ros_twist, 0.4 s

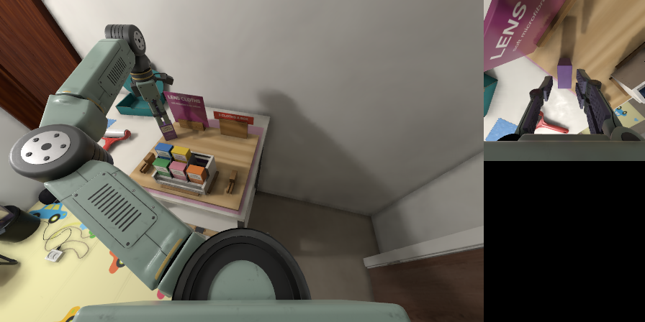R 764 309 122, 0 0 -100, -90 -44 0, 41. Base. Camera 232 0 501, 63 0 -78, 0 -100 0

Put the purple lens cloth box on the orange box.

twist: {linear: {x: 0.000, y: -0.002, z: -0.036}, angular: {x: 0.00, y: 0.00, z: 0.00}}
gripper: {position: 0.041}
cmd_vel: {linear: {x: 0.000, y: 0.000}, angular: {z: 0.000}}
